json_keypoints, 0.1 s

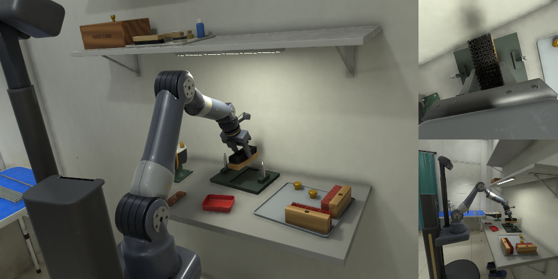R 672 -89 123, 40 -13 -91, -30 -95 1, 49. Base. Camera -600 -501 697, 86 37 -35, 36 -93 -11
{"arm": {"points": [624.2, -72.9, 231.8, 682.6, -56.1, 122.7, 661.9, -121.8, 123.3]}, "base": [0.0, 0.0, 0.000]}

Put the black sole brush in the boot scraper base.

{"arm": {"points": [626.5, -70.1, 195.6, 683.7, -57.6, 86.8, 666.0, -114.1, 87.1]}, "base": [-0.1, 0.0, 0.000]}
